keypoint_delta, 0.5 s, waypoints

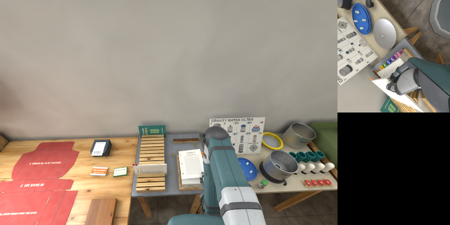R 197 860 363, -9 -12 99, 12 99 13, 1, tips 15 37 124, 21 53 125, 5 53 125. Base. Camera 1028, 0 70 72, 100 0 0

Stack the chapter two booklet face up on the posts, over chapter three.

R502513501504503501503494500t502512496i500496499m500496498 B500500500
